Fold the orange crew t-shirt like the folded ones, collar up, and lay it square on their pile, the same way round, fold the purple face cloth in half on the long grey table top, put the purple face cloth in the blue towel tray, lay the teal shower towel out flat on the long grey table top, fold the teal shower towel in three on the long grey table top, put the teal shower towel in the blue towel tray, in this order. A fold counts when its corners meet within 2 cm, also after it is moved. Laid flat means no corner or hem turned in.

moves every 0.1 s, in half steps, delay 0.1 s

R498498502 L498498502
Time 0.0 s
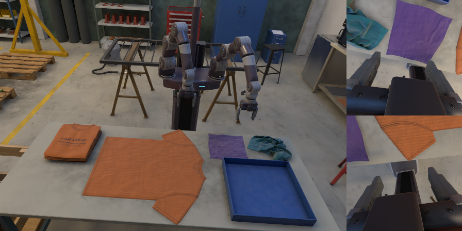C536 R533716578500600500400500497094e516600613 L628717549500600500400500496094e611612597

B501497500
B504491499
B508481498
B512472497
B515463496
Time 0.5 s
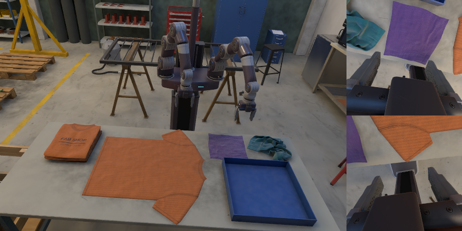C536 R528716576499600500400499497094e512600611 L623717546499600500400499496094e607612595

B518455495
B521449494
B523444493
B524440493
B525438493
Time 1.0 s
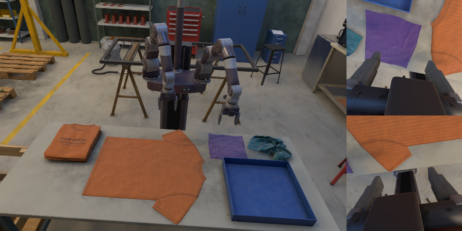C536 R499716564500600500400500499094e486600601 L593717532500600500400500499094e581612583

B526437493
B526438493
B525440493
B523443493
B521448494
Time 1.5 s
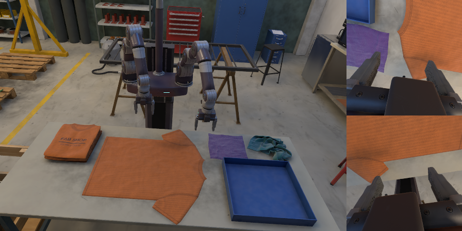C536 R462716550500600500400500502094e451600588 L556717516500600500400500501094e546612567

B519455495
R503498504 L503498504 B516462496
B512470496
B508479497
B505488499
